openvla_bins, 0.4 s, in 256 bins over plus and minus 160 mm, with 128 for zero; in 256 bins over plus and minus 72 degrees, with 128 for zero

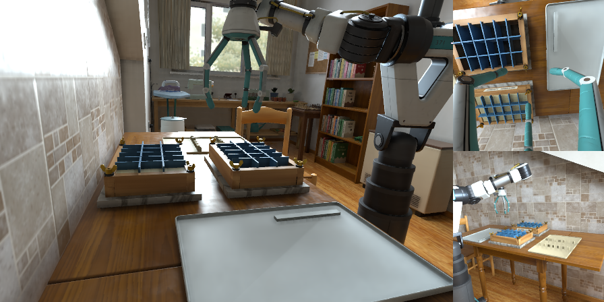R 25 -109 614, -5 97 26, -35 22 -91, 107, tips 0 -60 200, 52 30 200, -52 30 200. Base. Camera 288, 5 -96 -26

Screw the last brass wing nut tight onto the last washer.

done
